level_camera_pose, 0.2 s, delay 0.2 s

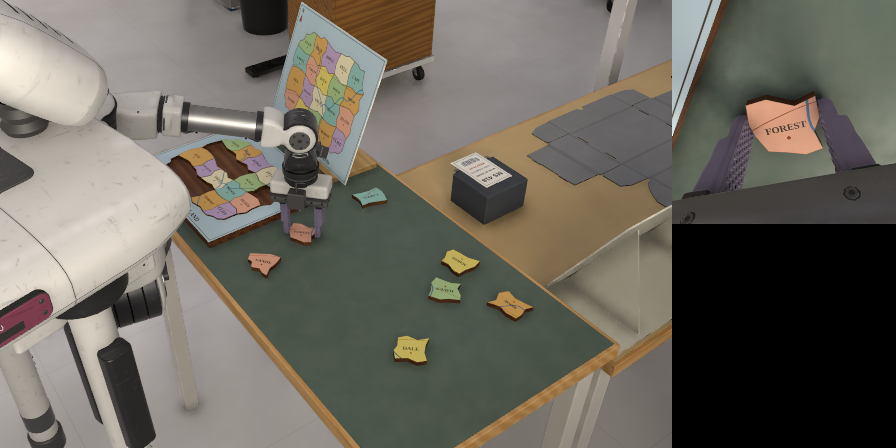R -71 957 1191, -1 100 0, 98 1 -21, 52. Base. Camera 973, 0 62 78, 100 1 0
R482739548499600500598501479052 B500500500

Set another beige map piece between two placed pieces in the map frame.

R482736548499600500598501478042
